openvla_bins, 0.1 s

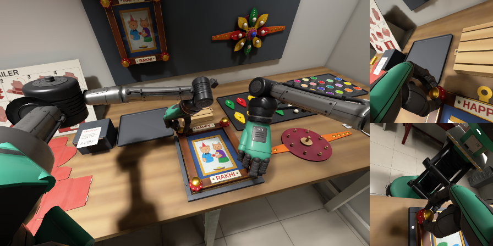R 204 126 464, 8 73 67, -30 66 -69, 19, tips 15 29 124, 24 62 125, 6 63 125, -10 40 65, -21 39 59. L -18 19 605, 7 74 67, 82 34 -46, 22, tips 15 -25 124, 24 -62 126, 7 -62 126, -10 -40 66, -21 -39 60. Base. Head 30 35. Camera 480, -7 -74 -67

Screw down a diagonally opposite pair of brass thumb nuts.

128 128 128 129 138 137 8 128 129 127 128 127 127 128 127 127 128 128 127 129 128 127 128 128 128 129 137 136 8 128 121 125 127 131 127 128 131 127 128 128 126 128 128 127 128 128 128 128 128
